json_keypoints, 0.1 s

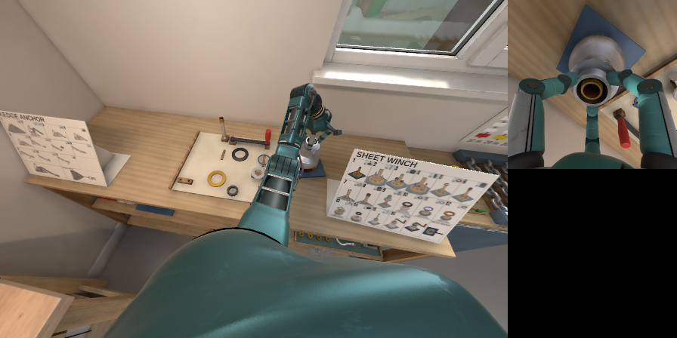R 497 -435 162, -3 -10 -99, 23 97 -11, 45, tips 0 -30 152, 26 15 152, -28 16 152. Base. Camera 98 -25 704, 53 -19 -83, -33 -94 0
{"arm": {"points": [500.1, -422.1, 281.3, 489.8, -466.1, 165.5, 504.4, -403.2, 158.5], "thumb": [0.0, -30.0, 151.9], "index": [26.3, 15.2, 151.9], "middle": [-27.7, 16.0, 151.7]}, "base": [0.0, 0.0, 0.000]}

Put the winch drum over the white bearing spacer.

{"arm": {"points": [500.4, -421.3, 278.2, 491.8, -458.2, 161.6, 503.2, -409.6, 156.2], "thumb": [0.0, 7.9, 129.8], "index": [-17.7, -10.3, 117.5], "middle": [15.4, -9.5, 119.4]}}
